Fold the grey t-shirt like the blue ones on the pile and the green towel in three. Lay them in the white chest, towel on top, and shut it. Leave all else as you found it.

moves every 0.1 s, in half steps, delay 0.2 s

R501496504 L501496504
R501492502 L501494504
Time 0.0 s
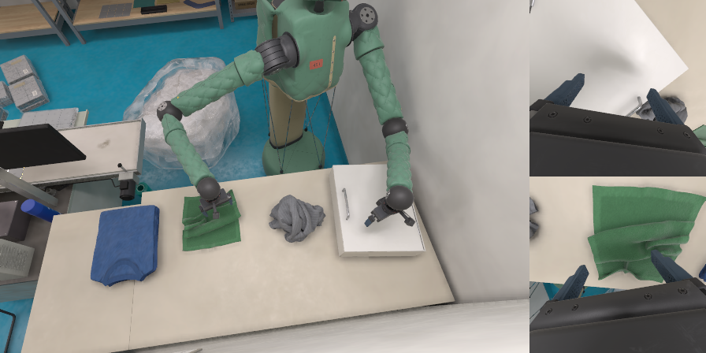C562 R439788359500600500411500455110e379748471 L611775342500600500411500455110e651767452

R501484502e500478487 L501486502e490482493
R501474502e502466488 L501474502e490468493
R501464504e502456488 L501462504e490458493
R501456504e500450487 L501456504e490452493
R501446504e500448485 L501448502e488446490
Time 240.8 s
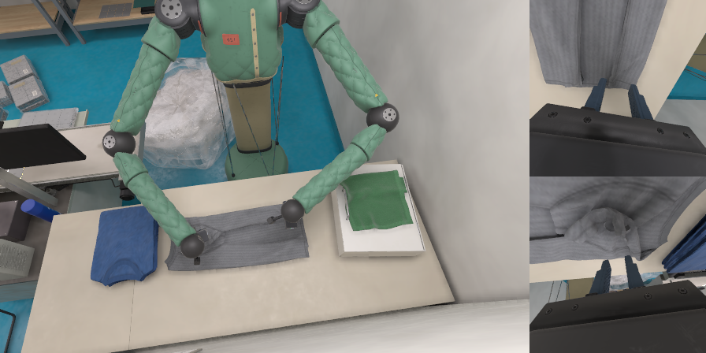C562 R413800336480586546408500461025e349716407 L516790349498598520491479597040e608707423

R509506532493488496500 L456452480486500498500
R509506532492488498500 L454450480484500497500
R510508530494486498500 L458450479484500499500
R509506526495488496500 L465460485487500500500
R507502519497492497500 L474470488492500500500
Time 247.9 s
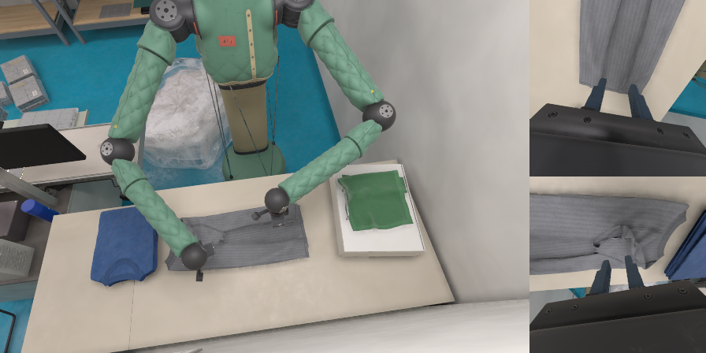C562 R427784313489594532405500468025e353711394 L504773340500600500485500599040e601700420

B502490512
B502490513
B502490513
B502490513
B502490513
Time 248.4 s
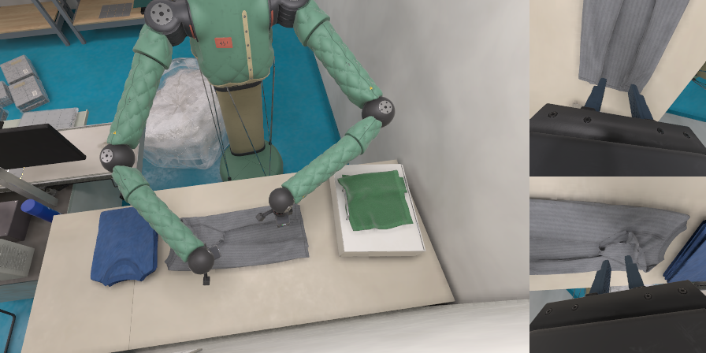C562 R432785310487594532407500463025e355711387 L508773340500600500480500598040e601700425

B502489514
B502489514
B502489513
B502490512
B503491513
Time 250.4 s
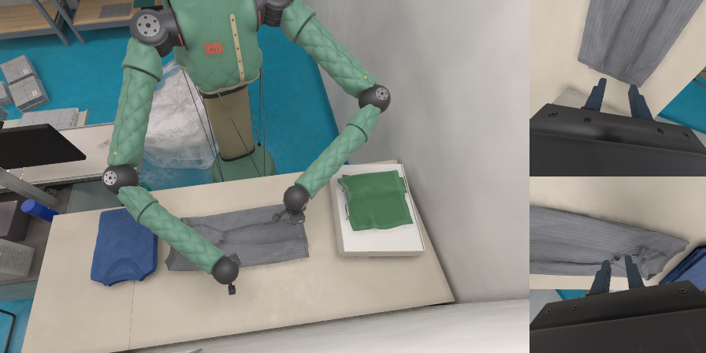C562 R450784300483594529414500450025e362711365 L520772342500600500466500594040e600700440

B502490512
B505480525
B506475532
B505478528
B502488515
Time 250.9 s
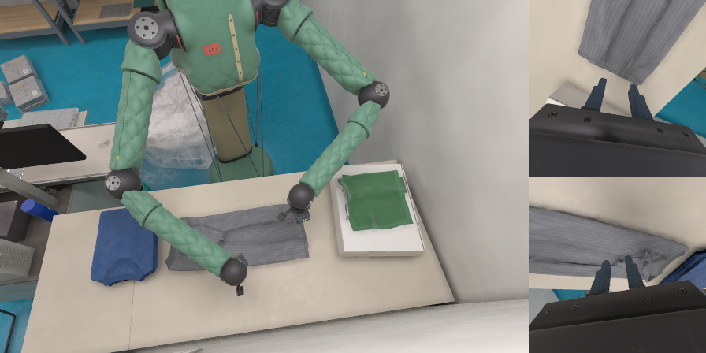C562 R458784298481594528417500445025e365711359 L526772344500600500461500592040e599700444

hold
hold
hold
hold
hold
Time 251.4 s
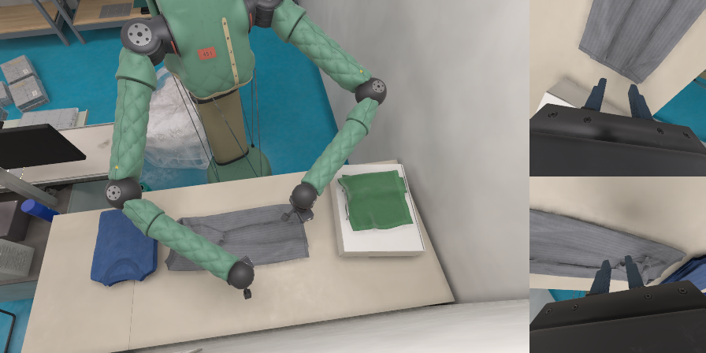C562 R462784296480594527419500442025e368711352 L528772344500600500457500590040e598700450

hold
hold
hold
hold
R520498510498504499510 L503504511500492500496
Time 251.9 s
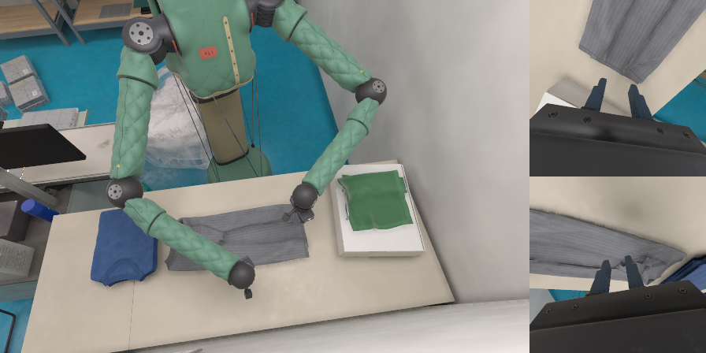C562 R462785296480594528419500442025e369711352 L528773344500600500457500590040e598700449

R539504516494508498500 L505512518499482502500
R559512520492510498500 L505520525498474501500
R569514521490512497500 L504524528498468499500
R576516523490514497500 L503528530498466499500
R575516523490516497500 L503528530498466501500
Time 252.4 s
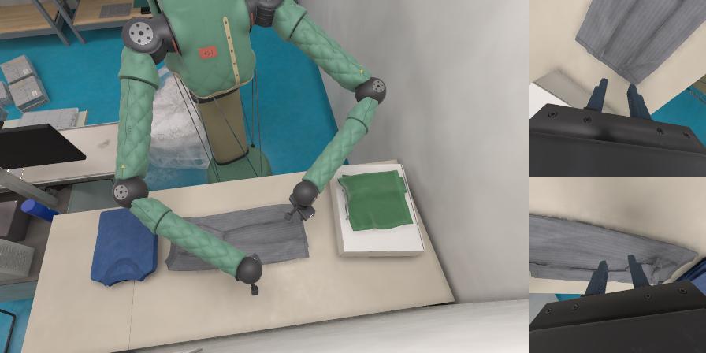C562 R472787299483595525415499447035e373713353 L529776348499600499444500583036e599702452

R578518524491516495500e570516505 L503528530498464501500
R575516523489514495500 L503528530499464502500
R575514523489514496500 L503528530499466502500
R574516525490514497500 L503528532500466500500e499522516
R575514523491516495500 L505528531498466499500e499520516
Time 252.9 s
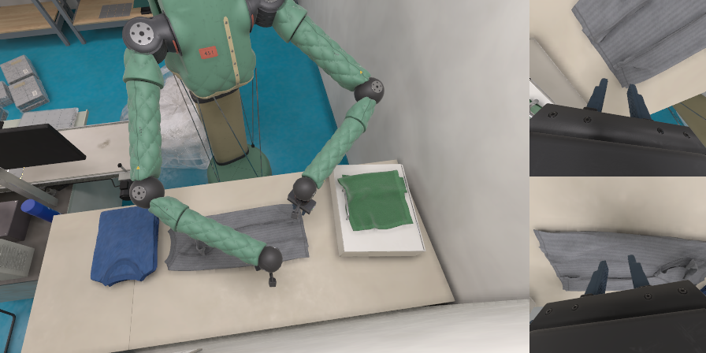C562 R492792305489598518408497460035e385718354 L530785355499600498419501559036e601709460

R576514523491516495500 L503530530498466501500
R575516523489514496500 L501528530499466502500
R575516523489514496500 L501528530500464500500
R571516522491514495500e577510515 L503528530498464499500
R571516522491514495500e576506517 L503528530498466501500
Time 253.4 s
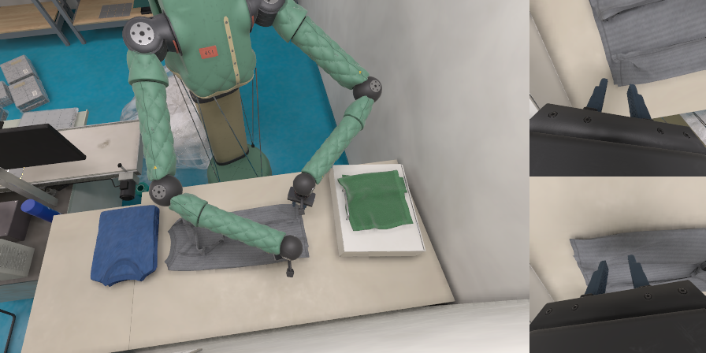C562 R514798311494599510404497474035e400722357 L531794364499600497405500530036e602715467

R575514523489516495500 L501528530498466501500
R571514522489516496500 L501526530498466499500
R557512518492512498500 L501522523500472500500
R542508513495508496500 L501516517500478500500
R519502506 L498506508
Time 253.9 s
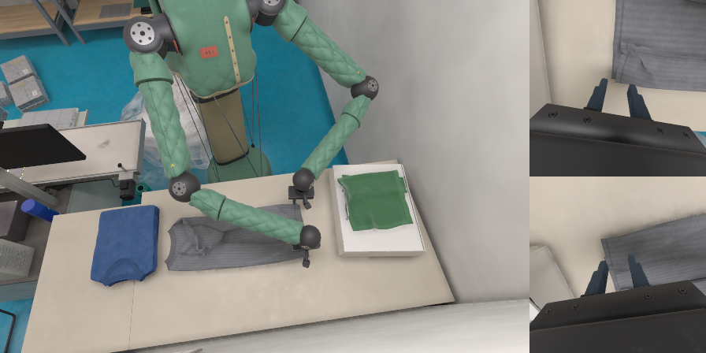C562 R534803317499600502401499488035e416725362 L532802371500600495400500497036e603722476

hold
L496496501500500500500
hold
hold
hold
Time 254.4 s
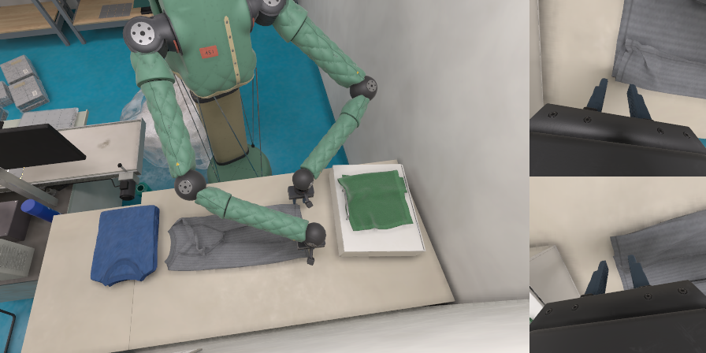C562 R538804318500600500401500490035e421726364 L532804373500600495400500490036e602724478

hold
L496496501
R496496501
hold
hold
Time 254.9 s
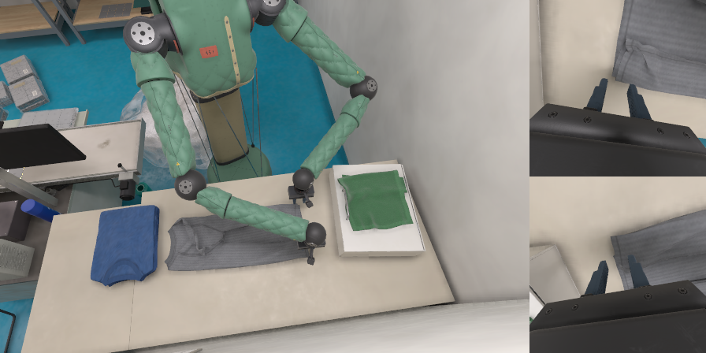C562 R538804318500600500401500490035e421726364 L532803373500600495400500490036e602724478

hold
R498510501500500500504 L497510503502500501510
R498524499 L495526503504498499500
R499538498 L494540505504498499500e481516481
R500548494498502499500 L493548504506498500500e479518481
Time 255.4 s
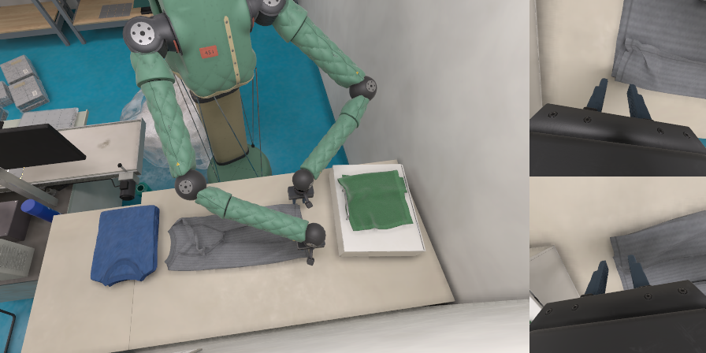C562 R538806318500600500401500490040e421726364 L532805373500600496400500490036e602725478

R497552495 L495552503e476522484
R497552497 L493554502
R498542501 L497544503
R497528503 L497528503500498500500
R498512501 L498514501
